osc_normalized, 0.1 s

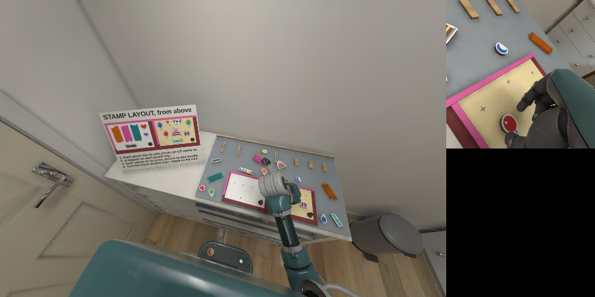R 392 -181 51, 0 0 -100, 40 -92 -1, 18, tips 15 24 124, 15 70 125, 7 44 67, -10 41 58, -22 41 53. Base. Head 14 54. Camera 122 15 696, 57 14 -81, 24 -97 0

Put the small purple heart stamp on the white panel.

[0.073, 0.024, 0.029, -0.006, -0.002, 0.127, 0.58, 0.000, 0.000, 0.000, 0.000, 0.000, 0.000, 0.000, 0.004, 0.009, 0.000, 0.000, 0.000, 0.002, -0.008, 0.012, 0.000, 0.000, 0.000, 0.000, 0.000]
